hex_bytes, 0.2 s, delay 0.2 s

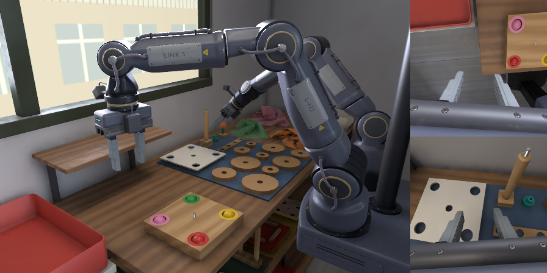R 54 420 1383, -63 72 29, 42 0 91, 49. L -172 282 633, 1 100 0, 73 0 68, 50. Base. Camera 591, 0 34 94, 100 0 0

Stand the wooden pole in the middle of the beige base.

93393C8C27DE7F38138D08008008008008008008CA800800800
